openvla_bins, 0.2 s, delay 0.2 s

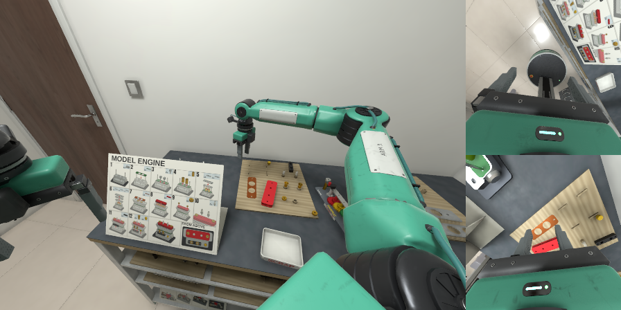R 50 -6 728, -1 84 54, 60 -43 67, 48. L -294 125 258, 0 84 55, 85 -29 45, 110. Base. Head -32 33. Camera 564, 0 -84 -55

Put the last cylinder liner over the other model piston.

172 127 129 128 145 141 111 128 128 128 128 128 128 255 128 128 128 128 128
